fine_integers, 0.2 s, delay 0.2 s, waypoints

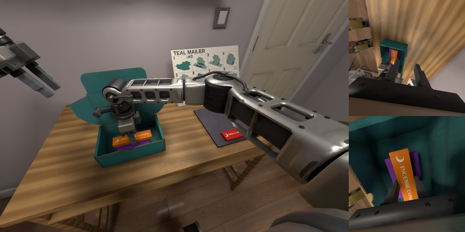R 472 42 42, 0 0 -100, 100 2 0, 38. L 548 233 249, -3 -34 -94, 100 1 -4, 40. Base. Head -17 41. Camera 120 -25 434, 72 -22 -66, -29 -96 0
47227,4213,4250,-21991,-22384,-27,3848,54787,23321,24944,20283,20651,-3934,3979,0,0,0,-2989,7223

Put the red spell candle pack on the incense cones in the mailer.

47185,4202,3839,-22200,-22335,-19,5248,54655,23318,24846,20282,20649,-3935,3979,-7,0,2,-2970,7219
